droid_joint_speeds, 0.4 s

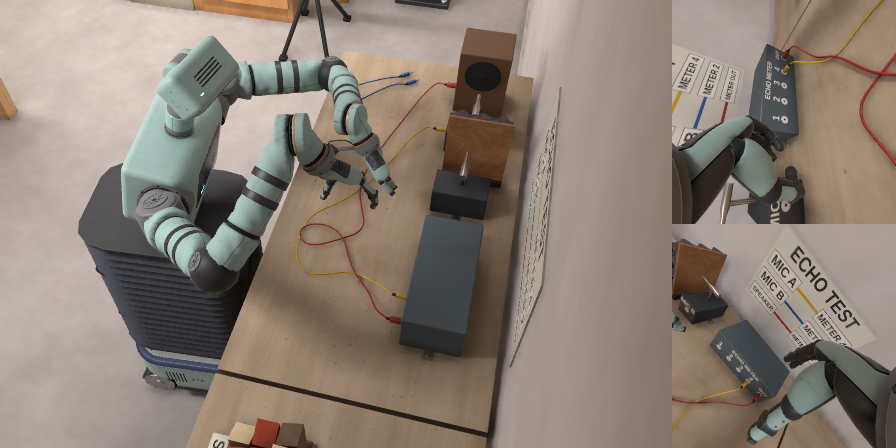R joints 120 73 -53 95 135 -130 96, 523 -222 345, 0 0 -100, 100 0 0, 81, tips 13 -10 103, 18 89 104, 3 90 105. L joints 88 44 -51 105 83 -91 39, 583 29 102, 33 18 -93, -55 83 -3, 15, tips 14 -21 90, 14 -59 91, 5 -37 62. Torso joints 152. Base. Camera 664 -1085 1387, -12 60 -79, 99 16 -3

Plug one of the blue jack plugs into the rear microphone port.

[0.00, 0.00, 0.00, 0.00, 0.00, 0.00, 0.00, 0.00, 0.000, 0.000, 0.000, 0.000, 0.000, 0.000, 0.000, 0.000, 0.000, -0.17, 0.32, 0.13, 0.14, 0.12, 0.10, -0.23, 0.89, 0.000, -0.008, -0.001, 0.000, 0.009, -0.001, 0.000, 0.000, 0.000, 0.000, 0.000, 0.000, 0.000]
